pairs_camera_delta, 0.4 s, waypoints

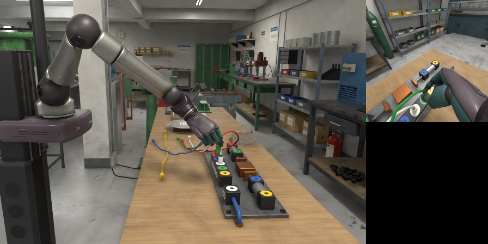R 128 74 1012, 49 72 49, 47 26 -84, 0, tips 14 37 125, 16 57 126, 7 44 67, -10 41 60, -21 41 54. Base. Camera 450, 1 -97 -22

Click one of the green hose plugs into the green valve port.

position x=+12 y=+26 z=+2 rotation rx=+4.8 ry=+10.2 rz=-7.3 thumb thumb_x=+1 thumb_y=+8 thumb_z=-2 index index_x=+1 index_y=-7 index_z=-2 middle middle_x=+0 middle_y=+0 middle_z=+0 ring ring_x=+0 ring_y=+0 ring_z=+0 little little_x=+0 little_y=+0 little_z=+0
